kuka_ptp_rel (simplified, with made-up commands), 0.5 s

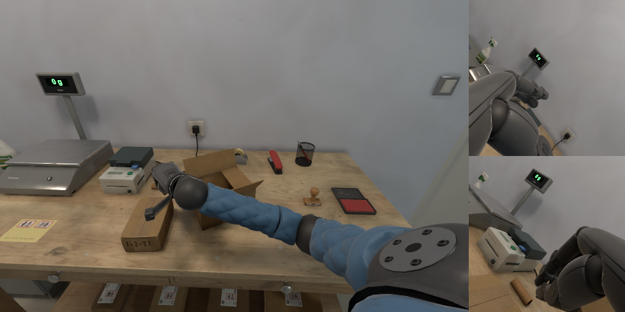R joints 38 34 -37 112 -4 -69 52, 620 -235 162, 55 -8 -83, 83 -10 55, 0, tips 16 41 123, 24 52 125, 6 50 124, -13 51 121. L joints 66 33 -28 132 -132 72 -62, 469 55 484, 21 -96 -15, -98 -22 0, 96, tips 17 13 122, 29 -106 124, 6 -107 125, -18 -107 121. Torso joints 410. Camera 110 -61 559, 64 -59 -50, -68 -74 0

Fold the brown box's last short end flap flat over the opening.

R: PTP_REL {A1 0.00, A2 7.51, A3 3.01, A4 0.14, A5 8.09, A6 -3.00, A7 -1.86}
L: PTP_REL {A1 0.13, A2 -0.02, A3 0.02, A4 -0.07, A5 0.08, A6 0.05, A7 0.00}
